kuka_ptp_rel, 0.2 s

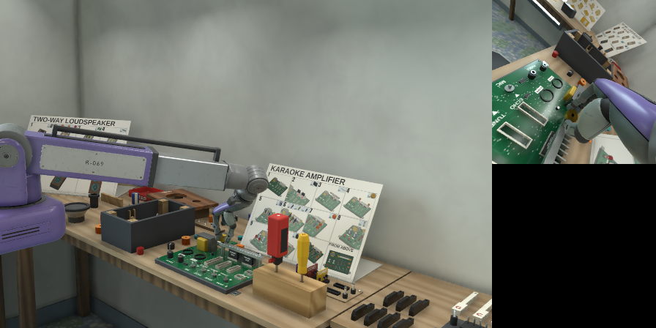R joints 27 80 182 32 -99 -119, 611 -185 77, -1 0 -100, -4 100 0, 18, tips 14 29 121, 24 61 123, 6 63 123, -8 31 75, -17 31 67. Torso joints 690. Base. Camera -519 -1331 646, 72 67 -21, 69 -73 3

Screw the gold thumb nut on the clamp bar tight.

PTP_REL {A1 1.37, A2 -0.54, A3 -38.3, A4 3.37, A5 12.18, A6 16.16}
GRIP(2.8)
SET_thumb({thumb_x -0.3, thumb_y 1.3, thumb_z -0.1})
SET_index({index_x -0.1, index_y -1.2, index_z -0.6})
SET_middle({middle_x -0.1, middle_y -1.2, middle_z -0.2})
SET_ring({ring_x 0.2, ring_y -0.9, ring_z -3.2})
SET_little({little_x 0.2, little_y -0.3, little_z -2.7})
